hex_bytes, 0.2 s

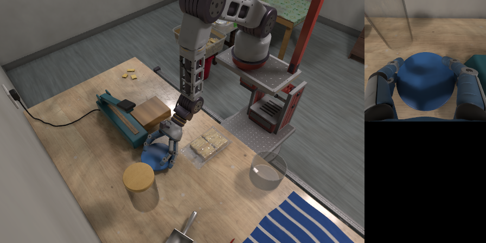R -131 867 569, -57 58 -58, -72 0 70, 79, tips 18 -53 149, 18 42 149, -18 70 147, -18 -70 147. Camera 910, -2 76 65, 100 3 0

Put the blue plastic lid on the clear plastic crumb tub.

9537C16D98178057EF2448008008008008008008007DC7EF8008257EF
